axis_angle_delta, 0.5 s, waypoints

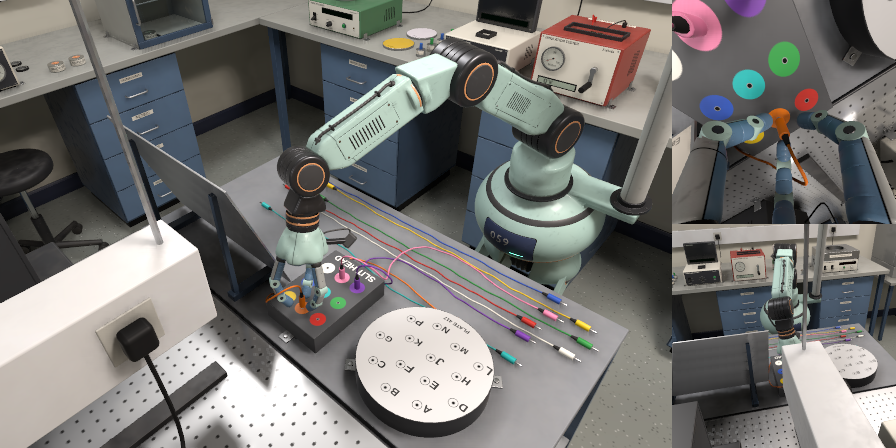R 657 -116 73, 24 14 -96, 84 46 28, 31, tips 0 -23 146, 21 12 146, -20 12 147. Base. Camera 1043 398 766, -53 -57 -63, -70 71 -4

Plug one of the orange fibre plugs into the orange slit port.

position: 0.0 -0.1 0.0; rotation: -0.35 0.94 -0.03 1.4; gripper: 2.7; thumb: 0.0 0.3 0.1; index: -0.4 -0.2 0.1; middle: 0.3 -0.2 -0.1
base: 0.0 0.0 0.0
